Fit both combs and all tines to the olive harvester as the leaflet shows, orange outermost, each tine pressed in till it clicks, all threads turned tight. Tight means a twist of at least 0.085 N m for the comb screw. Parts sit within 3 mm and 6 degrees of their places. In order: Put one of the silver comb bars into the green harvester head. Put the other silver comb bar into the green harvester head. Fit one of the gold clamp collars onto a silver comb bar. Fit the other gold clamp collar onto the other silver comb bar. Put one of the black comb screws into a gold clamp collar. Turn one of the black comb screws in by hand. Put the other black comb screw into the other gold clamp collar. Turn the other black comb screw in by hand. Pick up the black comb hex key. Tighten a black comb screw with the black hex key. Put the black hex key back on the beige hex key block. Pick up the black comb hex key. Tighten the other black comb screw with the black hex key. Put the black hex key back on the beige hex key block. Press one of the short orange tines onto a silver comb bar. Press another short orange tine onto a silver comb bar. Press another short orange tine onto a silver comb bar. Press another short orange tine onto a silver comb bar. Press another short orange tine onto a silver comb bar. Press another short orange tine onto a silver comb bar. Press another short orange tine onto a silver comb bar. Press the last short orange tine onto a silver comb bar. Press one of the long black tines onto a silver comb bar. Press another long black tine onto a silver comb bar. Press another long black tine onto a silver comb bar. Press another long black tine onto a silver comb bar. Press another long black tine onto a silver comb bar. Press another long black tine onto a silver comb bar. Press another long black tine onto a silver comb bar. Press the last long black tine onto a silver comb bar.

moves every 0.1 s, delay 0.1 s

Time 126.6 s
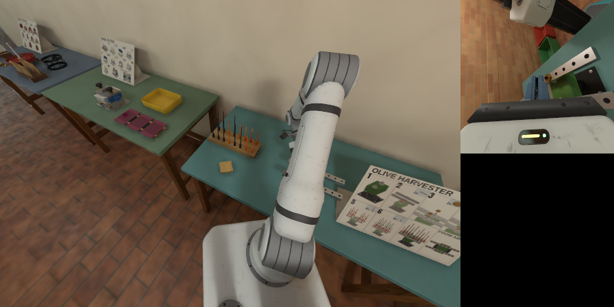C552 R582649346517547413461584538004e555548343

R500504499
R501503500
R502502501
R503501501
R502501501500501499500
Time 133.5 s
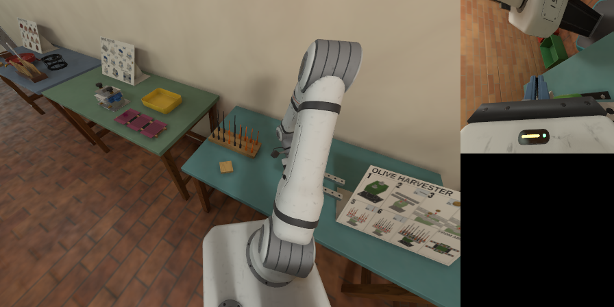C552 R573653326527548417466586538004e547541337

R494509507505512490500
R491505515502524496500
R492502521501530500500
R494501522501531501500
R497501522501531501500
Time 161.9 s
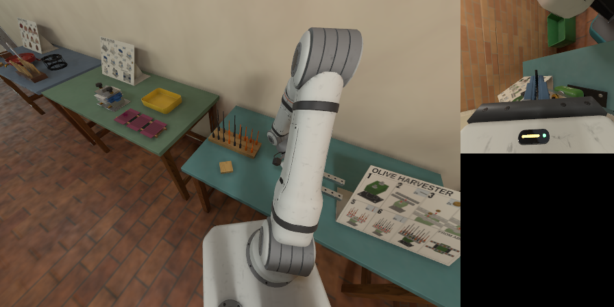C552 R578648326553548430450584520004e542534330

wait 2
R502506498500501500500
R504511497499502500500
R504511497
R503506498
R501503499
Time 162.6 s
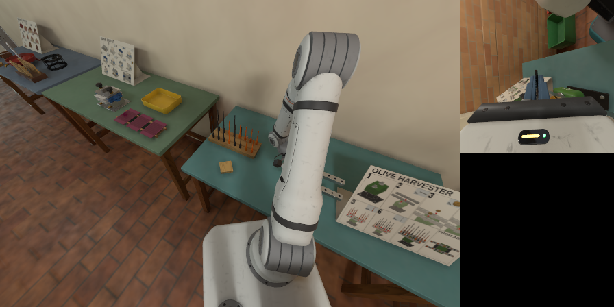C552 R579651325551548429450584520004e543537333

R502502501
R502501503
R501501502501500500500
R500504500505500496500
R498508498510500491500
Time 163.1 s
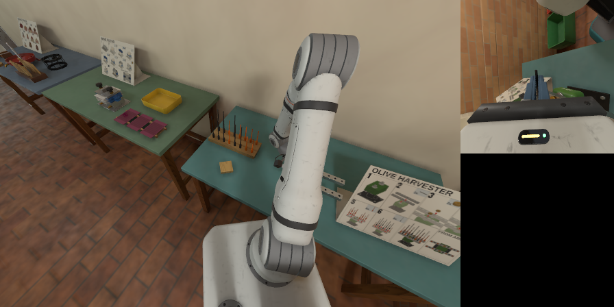C552 R580652326551548429451584521004e544537334

R496511498512500488500
R495511499512502489500
R492508504507512492500
R488504510503524497500
R488501515501531500500
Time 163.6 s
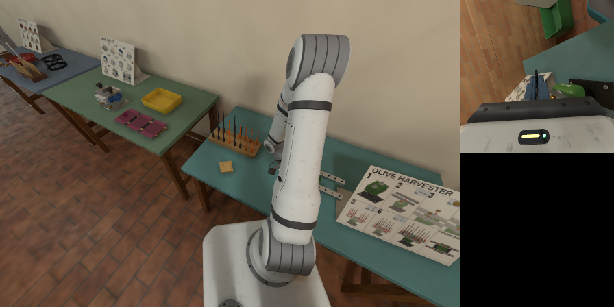C552 R577656326553549431469587539004e543540337

R489501517501533501500
R491501518501532501500
R493501518500532501500
R495501519500532501500
R497501519500533500500
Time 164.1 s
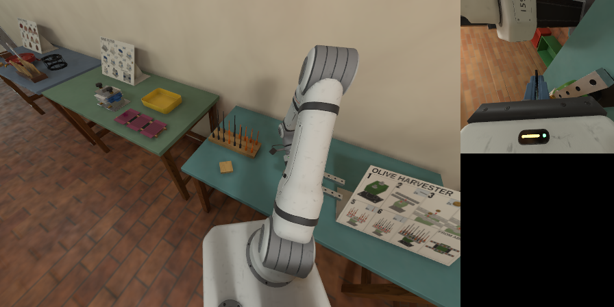C552 R572656334508550414494587549004e555547341

R500501518500531500500
R501501516501527501500
R502501511501518501500
R501500506500511500500
hold
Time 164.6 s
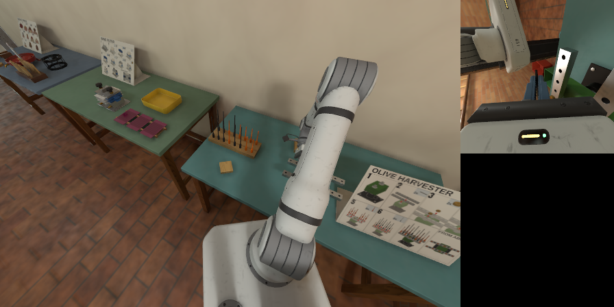C552 R572656342470550419516587547004e566551341

R500500501
hold
hold
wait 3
R502499507501512500500
R505500513501523500500
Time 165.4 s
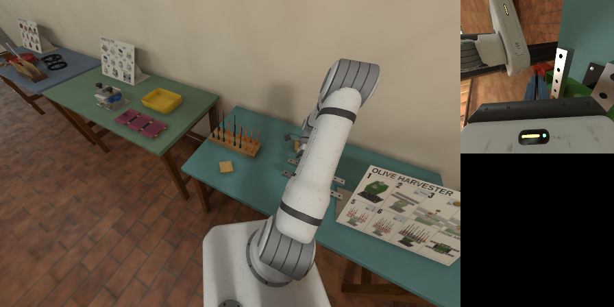C552 R572656342468550419517587546004e568552341

R508499517500530500500
R509500516500530500500
R511500515500530500500
R513500514500529499500
R513500512500528499500
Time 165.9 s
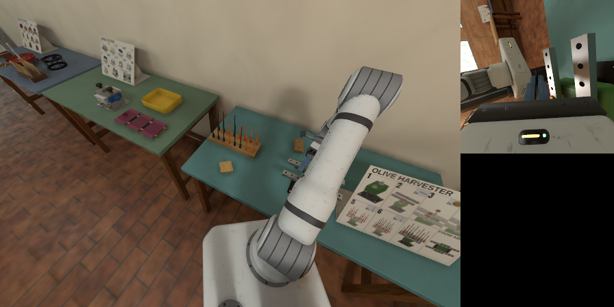C552 R575656350433549445537587533004e582555335

R513500510500524499500
R511500507500517499500
R508500504500510499500
R505500502500505499500
hold
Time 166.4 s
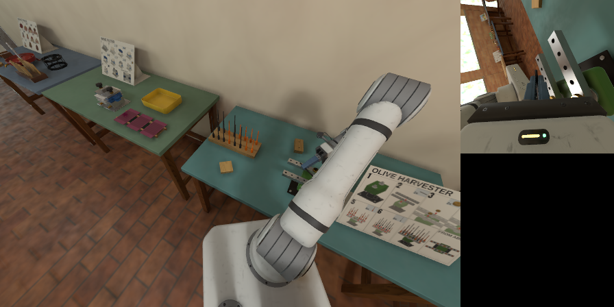C552 R580656353419549468545587520004e588554329

hold
hold
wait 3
R499500499500496500500
R497500497501492500500
R496500497501492500500
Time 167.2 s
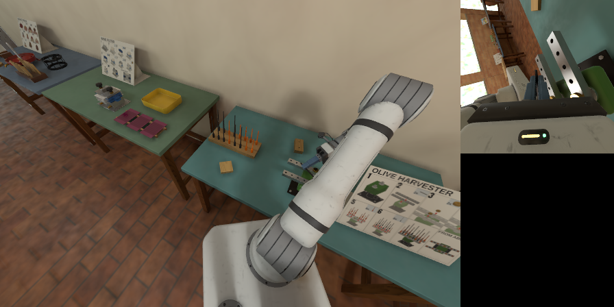C552 R579656353420549466544587522004e587555330

R497499497501494500500
R498498498
R499497499
R499495500
R500492500500499500500
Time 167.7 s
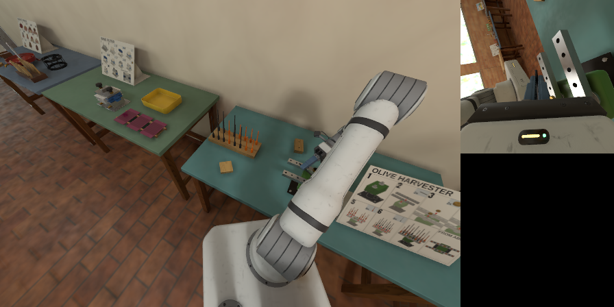C552 R578655352422550461543587526004e585554331

R501484502501498501500
R504477505503495502500
R511480518508487506500
R517489528512479511500
R517499530511480511500
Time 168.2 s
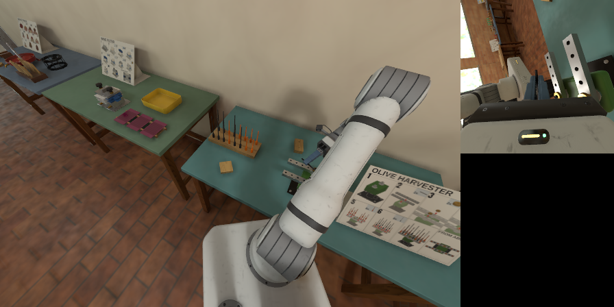C552 R581647357425549456535586537004e584555334

R513503521508486508500
R507502511505492504500
R504501505503495502500
R502501503
hold
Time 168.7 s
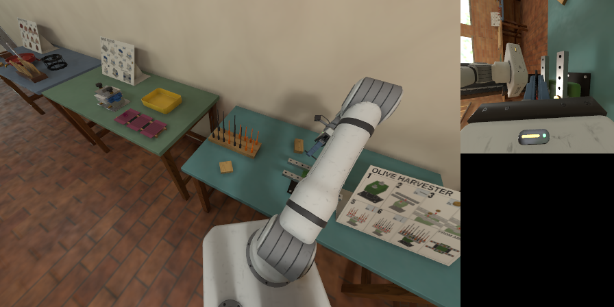C552 R586648365430547447517584552004e584561338

hold
hold
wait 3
R499504500
R498509500
R498510499
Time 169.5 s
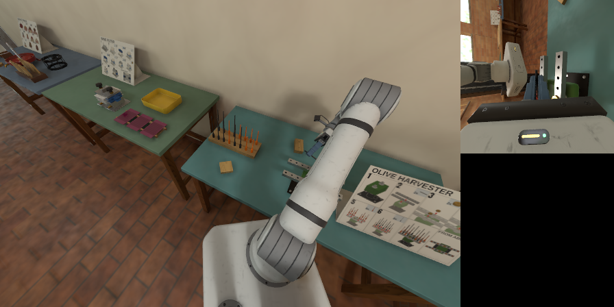C552 R586649365430547447517584551004e584562339

R499506499
R500503498
R502501498
R502501498
R502501499499500499500
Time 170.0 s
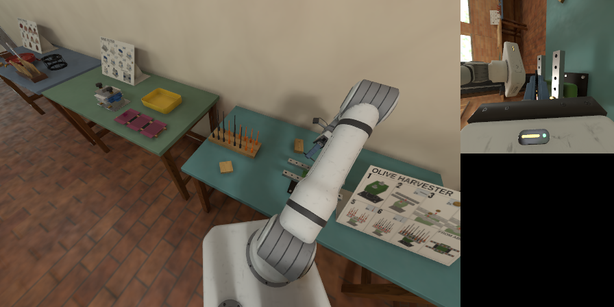C552 R586651364430547447517584551004e585563339

R500504500495500495500
R498508502491500490500
R497511503489499487500
R497511504490501487500
R501508507493509492500
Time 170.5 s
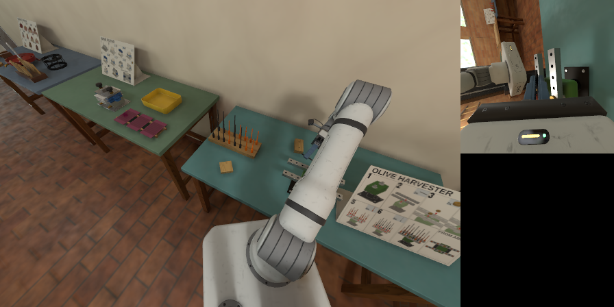C552 R585655365437549440530587539004e582565342

R506504510497518497500
R510501510500523500500
R511500510501524500500
R512500509501523499500
R512500508500520499500
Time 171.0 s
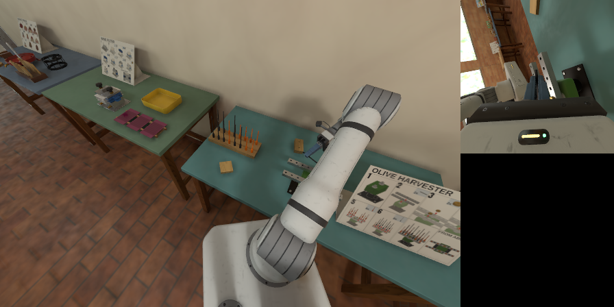C552 R588656370421549464543587524004e590566337

R509500505500514499500
R506500503500508499500
hold
R503500501500502500500
hold
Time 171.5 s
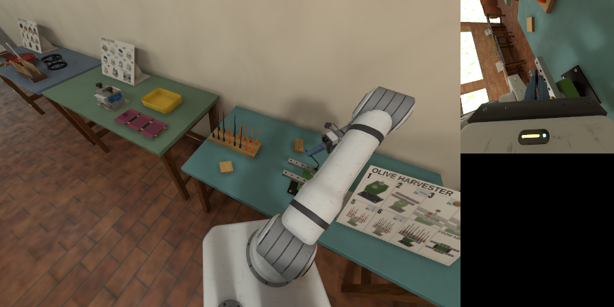C552 R591656371417549475546587517004e592565335

hold
hold
hold
hold
R504500501500504499500
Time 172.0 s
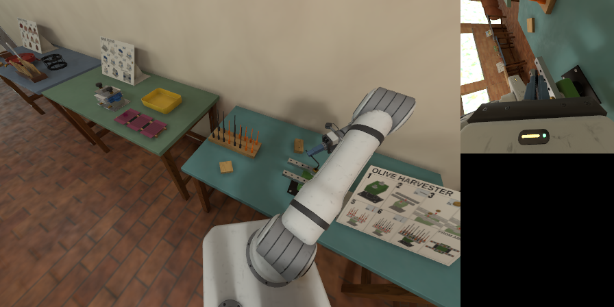C552 R591656372416549476546587517004e593565334

R506500502500508499500
R507500502501511499500
R507500502500510499500
R506500501500507499500
R504500501500504500500
